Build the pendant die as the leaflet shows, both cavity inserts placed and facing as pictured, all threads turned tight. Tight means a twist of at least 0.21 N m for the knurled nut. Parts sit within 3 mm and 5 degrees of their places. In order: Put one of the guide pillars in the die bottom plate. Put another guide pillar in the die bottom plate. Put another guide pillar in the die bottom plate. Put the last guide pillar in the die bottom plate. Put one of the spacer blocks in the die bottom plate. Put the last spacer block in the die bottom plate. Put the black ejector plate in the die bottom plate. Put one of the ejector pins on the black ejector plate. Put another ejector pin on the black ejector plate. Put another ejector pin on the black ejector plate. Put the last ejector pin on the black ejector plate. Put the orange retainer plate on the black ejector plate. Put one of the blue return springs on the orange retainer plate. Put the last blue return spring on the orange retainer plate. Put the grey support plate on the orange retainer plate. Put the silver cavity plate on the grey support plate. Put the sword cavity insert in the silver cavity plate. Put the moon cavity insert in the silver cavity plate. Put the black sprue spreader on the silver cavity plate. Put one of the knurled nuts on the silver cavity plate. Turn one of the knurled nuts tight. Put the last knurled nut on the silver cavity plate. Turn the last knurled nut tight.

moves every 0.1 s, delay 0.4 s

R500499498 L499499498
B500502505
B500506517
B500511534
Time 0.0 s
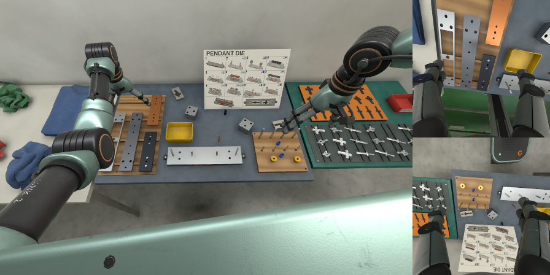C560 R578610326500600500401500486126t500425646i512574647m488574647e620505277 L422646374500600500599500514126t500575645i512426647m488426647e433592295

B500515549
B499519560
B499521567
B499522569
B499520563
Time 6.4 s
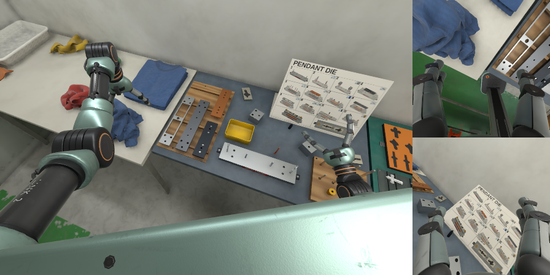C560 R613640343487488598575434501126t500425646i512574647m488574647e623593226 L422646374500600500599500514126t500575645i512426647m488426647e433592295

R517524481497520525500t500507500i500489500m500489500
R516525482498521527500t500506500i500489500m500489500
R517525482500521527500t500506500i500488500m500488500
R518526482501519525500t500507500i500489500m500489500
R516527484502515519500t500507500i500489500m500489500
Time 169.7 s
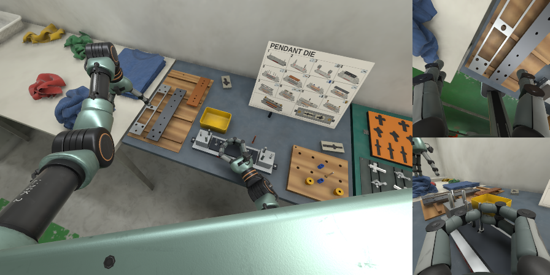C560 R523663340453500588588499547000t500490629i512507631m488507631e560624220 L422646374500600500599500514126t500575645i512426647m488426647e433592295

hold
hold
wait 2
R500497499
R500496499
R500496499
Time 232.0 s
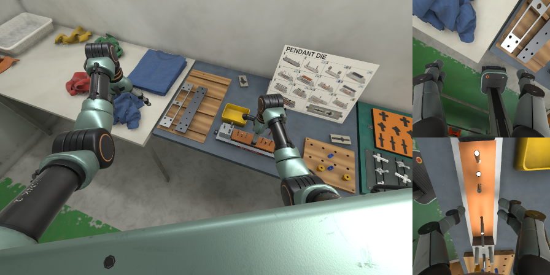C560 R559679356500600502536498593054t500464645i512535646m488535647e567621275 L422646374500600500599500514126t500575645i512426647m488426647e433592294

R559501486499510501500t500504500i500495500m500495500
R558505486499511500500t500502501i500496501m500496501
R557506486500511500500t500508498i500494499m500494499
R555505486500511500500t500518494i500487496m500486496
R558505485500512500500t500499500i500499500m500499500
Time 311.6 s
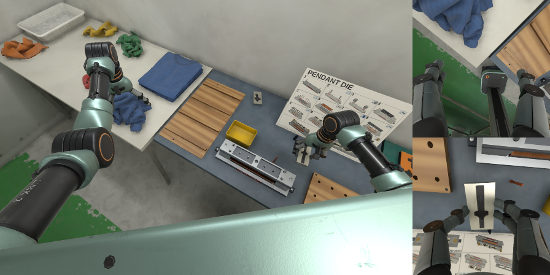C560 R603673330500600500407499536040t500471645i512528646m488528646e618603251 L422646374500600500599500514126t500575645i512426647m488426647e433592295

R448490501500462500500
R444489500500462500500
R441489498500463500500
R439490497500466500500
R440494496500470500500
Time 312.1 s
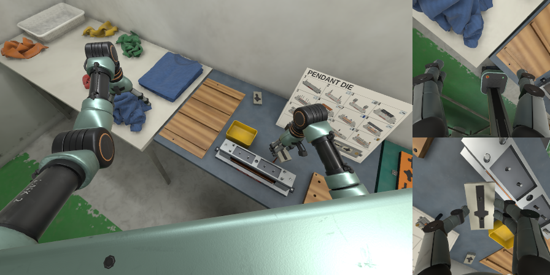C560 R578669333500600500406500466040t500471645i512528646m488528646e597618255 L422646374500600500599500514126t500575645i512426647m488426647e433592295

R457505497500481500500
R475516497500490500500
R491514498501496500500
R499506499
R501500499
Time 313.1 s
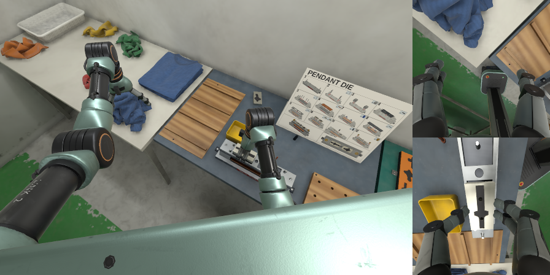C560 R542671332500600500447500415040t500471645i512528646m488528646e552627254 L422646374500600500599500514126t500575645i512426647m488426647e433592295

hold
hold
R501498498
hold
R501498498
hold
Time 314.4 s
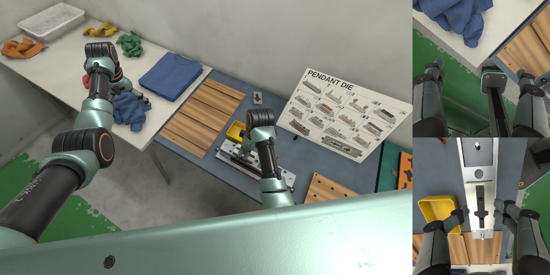C560 R543672332500600500447500415040t500471645i512528646m488528646e553627254 L422646374500600500599500514126t500575645i512426647m488426647e433592295

R500502499
R500501499
hold
R500499499
hold
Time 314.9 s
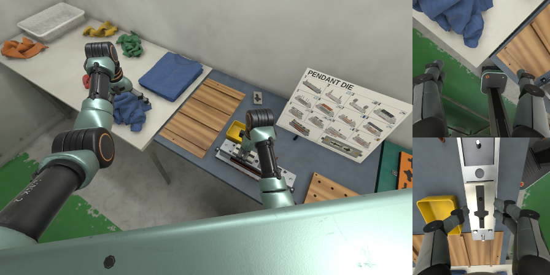C560 R543673332500600500447500415040t500471645i512528646m488528646e553627254 L422646374500600500599500514126t500575645i512426647m488426647e433592295

R500500499
R500501499
R500498499
hold
R500498499
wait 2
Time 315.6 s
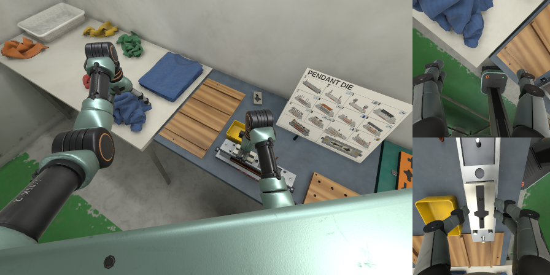C560 R543674332500600500447500415040t500471645i512528646m488528646e553627254 L422646374500600500599500514126t500575645i512426647m488426647e433592295

R500497499500500500500
hold
R501497499
R501497498
R501498498500500500500
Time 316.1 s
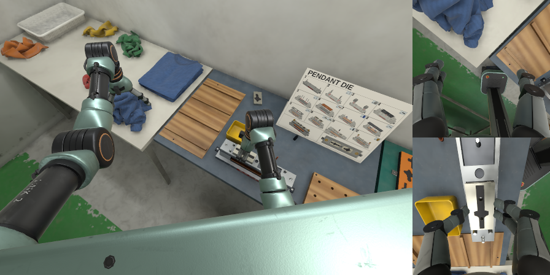C560 R543674332500600500448500415040t500471645i512528646m488528646e553627254 L422646374500600500599500514126t500575645i512426647m488426647e433592295

R501498498
R501498499
R500499499
R500500499
R499500499
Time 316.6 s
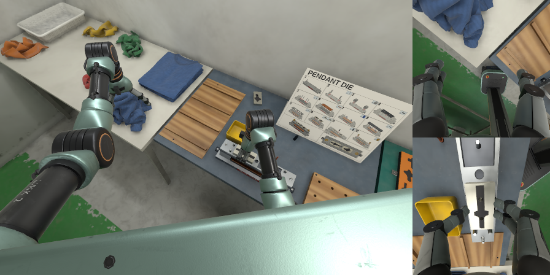C560 R543674332500600499448499415040t500471645i512528646m488528646e554627254 L422646374500600500599500514126t500575645i512426647m488426647e433592295

hold
hold
hold
R500495499502500503500
R500492499503500504500
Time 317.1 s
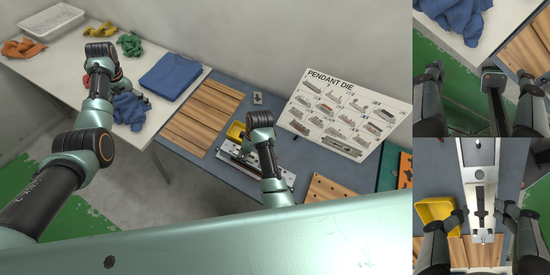C560 R543675332500600499448499415040t500471645i512528646m488528646e554627254 L422646374500600500599500514126t500575645i512426647m488426647e433592295

R501493499503500503500
hold
hold
hold
hold
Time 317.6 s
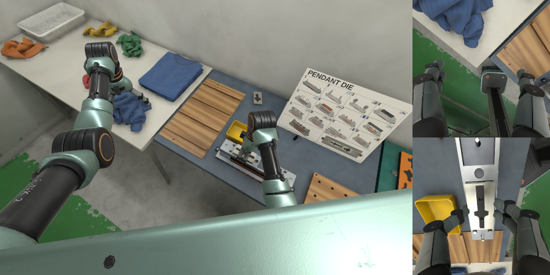C560 R543673332496600502448499415040t500471645i512528646m488528646e555627253 L422646374500600500599500514126t500575645i512426647m488426647e433592295

hold
R500498499499500499500
R499498499497500497500
R498498499497500496500
R499499499
R500500498
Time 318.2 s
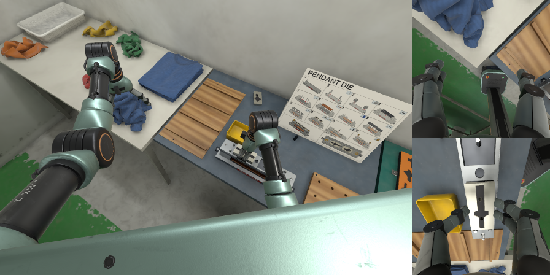C560 R543673332496600502448500415040t500471645i512528646m488528646e556627252 L422646374500600500599500514126t500575645i512426647m488426647e433592295

R501500498
hold
R500499499
R500500499
R500501499
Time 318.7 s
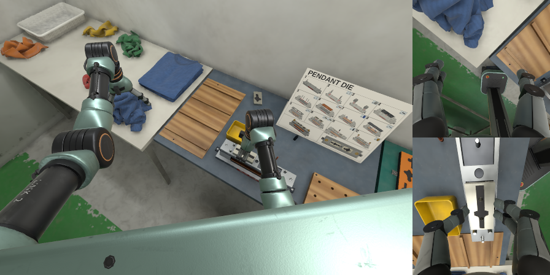C560 R543674332500600499448499415040t500471645i512528646m488528646e554627254 L422646374500600500599500514126t500575645i512426647m488426647e433592295

R500500499
R500498499
hold
hold
hold
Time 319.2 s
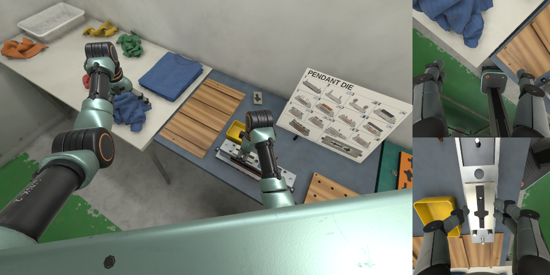C560 R543675332500600499448499415040t500471645i512528646m488528646e554627254 L422646374500600500599500514126t500575645i512426647m488426647e433592295

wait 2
R500499499t500522493i500483496m500483496
Rt500510498i500493499m500493499
Rt500499500i500501500m500501500
Rt500498500i500502500m500502500
Rt500498500i500503500m500503500
Rt500496500i500504500m500504500
Rt500496500i500504500m500504500
Ri500504500m500504500
Rt500498500
hold
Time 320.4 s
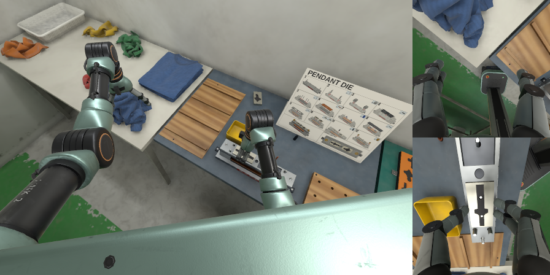C560 R543675332500600499448499415044t500469645i512530646m488530646e554627254 L422646374500600500599500514126t500575645i512426647m488426647e433592295

hold
R500497499
R500494499
R500490499
R500487499
R500490499
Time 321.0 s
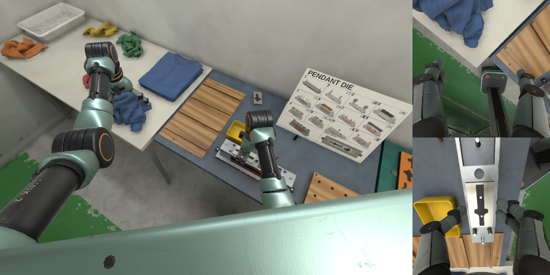C560 R543675332500600499448499415053t500465645i512535646m488535646e554627254 L422646374500600500599500514126t500575645i512426647m488426647e433592295

hold
hold
hold
hold
hold
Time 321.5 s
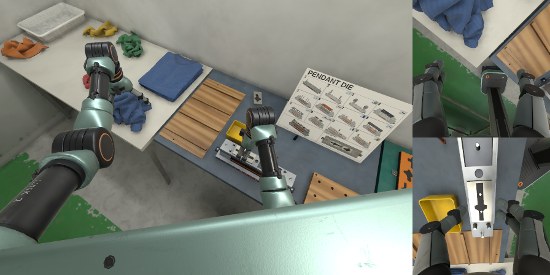C560 R543670332500600499448499415053t500464645i512535646m488535646e553627255 L422646374500600500599500514126t500575645i512426647m488426647e433592295

R500499500
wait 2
R511496503t500497500i500502500m500502500
R523493507
R532494510t500498500
R532497510
R521499507
R507499502
hold
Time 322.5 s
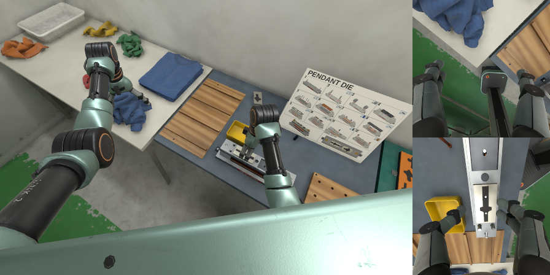C560 R548669334500600499448499415056t500463645i512536646m488536646e559627257 L422646374500600500599500514126t500575645i512426647m488426647e434592295

hold
hold
hold
B503499504
B511496514
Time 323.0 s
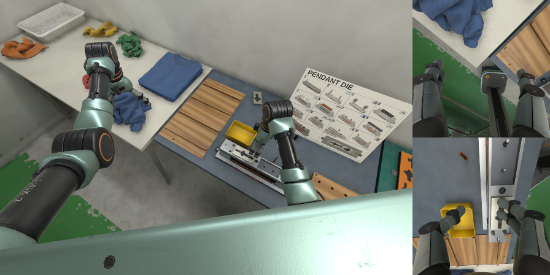C560 R556668337499600499448499415057t500462645i512536646m488536646e568626260 L422646374500600500599500514126t500575645i512426647m488426647e433592295

B524492529
B536489544
B545486555
B552484564
B554484567
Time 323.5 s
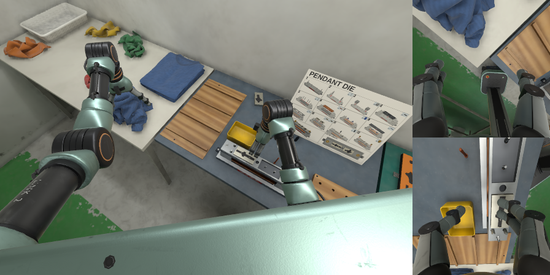C560 R556668338500600499448499415057t500462645i512536646m488536646e568626262 L422645375500600500599500514126t500575645i512426647m488426647e433592296

B554485567
B550486561
B543487554
B534490544
B522493529
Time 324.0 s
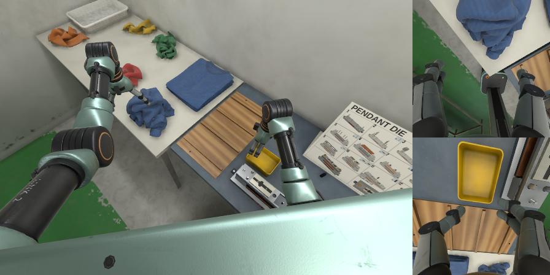C560 R556669337499600499448499415057t500462645i512536646m488536646e568626260 L422646374500600500599500514126t500575645i512426647m488426647e432591295

B510497512
hold
hold
hold
hold
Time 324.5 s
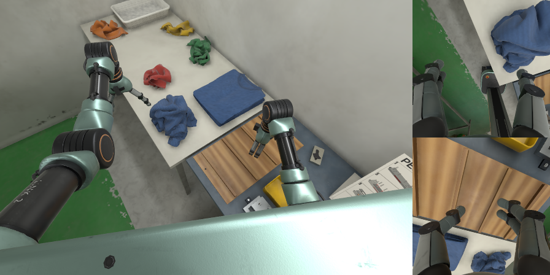C560 R556669336500600499448499415057t500462645i512536646m488536646e569626258 L422646373500600499599500514126t500575645i512426647m488426647e433592292

hold
hold
hold
hold
hold
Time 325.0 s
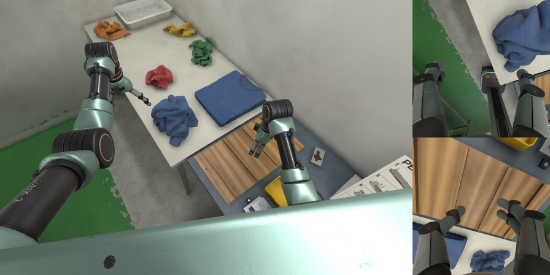C560 R556668337500600499448499415057t500462645i512536646m488536646e569626261 L422646374500600500599500514126t500575645i512426647m488426647e433592296

R512502499500504500500
R525505500500509500500
R539508500500516500500
R548511500500523500500
R552511499500528501500
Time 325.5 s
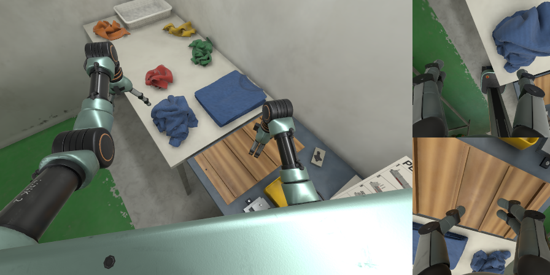C560 R556668337500600499448499415057t500462645i512536646m488536646e569626260 L422646374500600500599500514126t500575645i512426647m488426647e433592295

R554511499501533500500
R551511500501534500500
R550511500500534500500
R549510500500533500500 L499499499
R549510500500534500500
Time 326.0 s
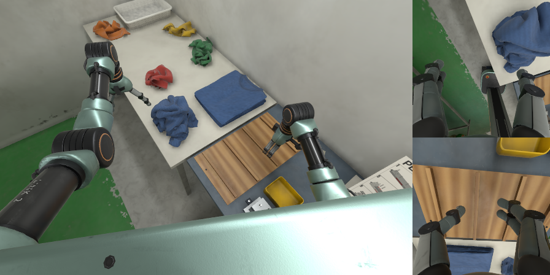C560 R577673337499600499422499438057t500462645i512536646m488536646e590621259 L422646374500600500599500514126t500575645i512426647m488426647e433592295

R550510499500534500500
R553511499501533500500
R552511499501530500500
R550511499500526499500
R541513500500519499500
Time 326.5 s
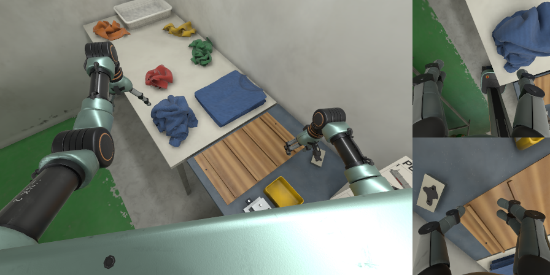C560 R605680338498600499400498496057t500462645i512536646m488536646e608610259 L422646374500600500599500514126t500575645i512426647m488426647e433592295

R527513500501511499500
R512508499
R503501498500501499500
hold
R499498499
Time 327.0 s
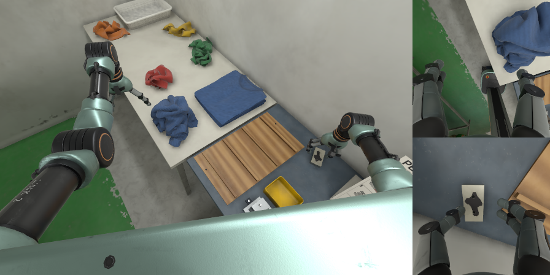C560 R632687338498600500412498547057t500462645i512536646m488536646e613604265 L422646374500600500599500514126t500575645i512426647m488426647e433592295

hold
R499500499
R498506498
R498512497
R498513498
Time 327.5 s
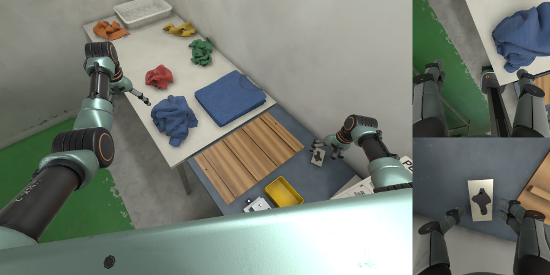C560 R635689338499600500414499550057t500462645i512536646m488536646e613604266 L422646374500600500599500514126t500575645i512426647m488426647e433592295

R498510498
R499505499
R499500499
hold
hold
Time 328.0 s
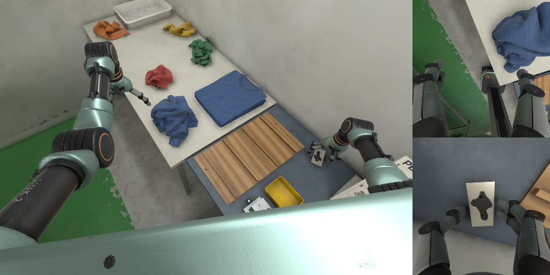C560 R635694338499600500414499550057t500462645i512536646m488536646e610606268 L422646374500600500599500514126t500575645i512426647m488426647e433592295

hold
hold
hold
R499498499
hold
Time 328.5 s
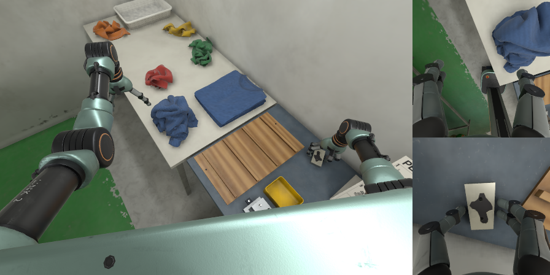C560 R635696338499600500414499550057t500462645i512536646m488536646e610606268 L422646374500600500599500514126t500575645i512426647m488426647e433592295

hold
Rt500504500i500496500m500496500
Rt500505500i500495500m500495500
Rt500505500
Rt500505500i500495500m500495500
Rt500505500i500495500m500495500
Rt500505500
Rt500501500i500500501m500500501
Rt500510498i500493499m500493499
Rt500519494i500486496m500486496
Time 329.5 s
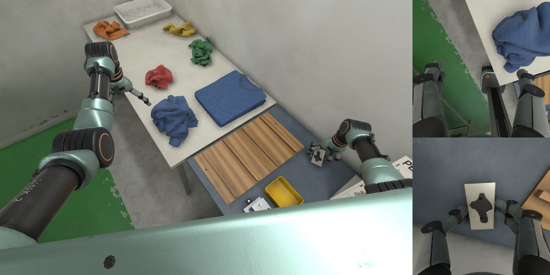C560 R635696338499600500414499550047t500467645i512532646m488532646e610606268 L422646374500600500599500514126t500575645i512426647m488426647e433592295

Rt500526490i500479494m500480494
Ri500480494
Rt500526490i500479494m500479494
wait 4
R498498499
hold
hold
hold
R495489496
R490480491
R481474482
R472471473
R464469467
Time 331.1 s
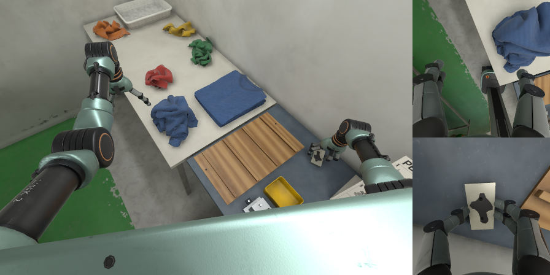C560 R634696338499600501414499550040t500472645i512529646m488528646e609606268 L422646374500600500599500514126t500575645i512426647m488426647e433592295

R462471466
R466476471
R473481478500500501500
R486489488
hold
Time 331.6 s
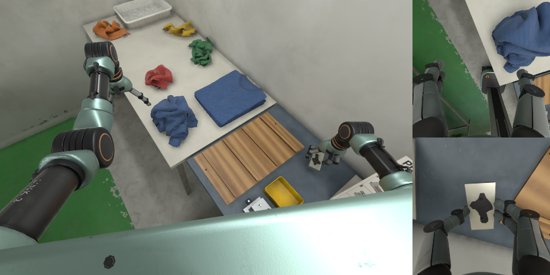C560 R623684327500600501414499550040t500472645i512529646m488529646e620600251 L422646374500600500599500514126t500575645i512426647m488426647e432592295

R500497499
hold
hold
hold
hold
